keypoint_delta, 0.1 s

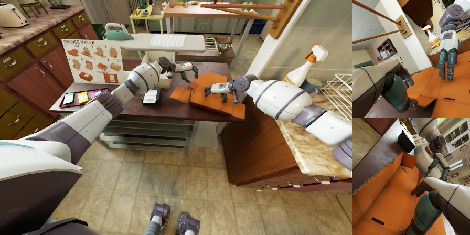R 279 604 603, 14 94 31, -87 -3 48, 119, tips 21 -14 151, 30 124 155, 6 130 155. L 124 556 754, 51 85 9, -80 52 -30, 40, tips 19 -26 154, 30 -86 154, 6 -87 154. Base. Head 18 55. Camera 625, 0 82 58, 100 0 0

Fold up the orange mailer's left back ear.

R502526500491498505513503488t504504501i506491502m500500500 L500502503531487490517484482t506494499i500500500m500500500 B500500500
